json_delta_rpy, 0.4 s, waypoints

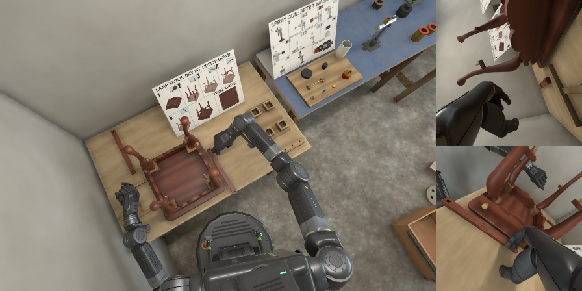R 540 -4 52, 1 1 -100, -34 94 1, 39, tips 15 19 124, 23 74 126, 6 74 125, -10 40 66, -21 39 60. L 412 476 132, 69 69 -24, -73 64 -24, 20, tips 15 -22 124, 15 -72 125, 7 -43 74, -10 -41 66, -21 -39 59. Base. Camera 199 80 1181, 31 -5 -95, -17 -99 0

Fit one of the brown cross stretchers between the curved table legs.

{"right": {"position": {"x": -58.7, "y": 9.7, "z": -11.6}, "rotation": {"roll": -0.1, "pitch": -0.1, "yaw": 0.9}, "grip": 0.71, "thumb": {"thumb_x": -0.1, "thumb_y": -14.8, "thumb_z": 0.1}, "index": {"index_x": 0.0, "index_y": 15.3, "index_z": 0.0}, "middle": {"middle_x": 0.0, "middle_y": 14.1, "middle_z": 0.0}, "ring": {"ring_x": 0.0, "ring_y": 0.0, "ring_z": -0.5}, "little": {"little_x": 0.6, "little_y": -0.1, "little_z": 0.0}}, "left": {"position": {"x": -0.3, "y": -0.4, "z": 0.4}, "thumb": {"thumb_x": -0.1, "thumb_y": 0.3, "thumb_z": -0.2}, "index": {"index_x": -0.1, "index_y": 1.0, "index_z": -0.2}, "middle": {"middle_x": -0.1, "middle_y": -0.4, "middle_z": -0.5}, "ring": {"ring_x": 0.0, "ring_y": 0.0, "ring_z": 0.2}, "little": {"little_x": -0.4, "little_y": 0.0, "little_z": -0.7}}}
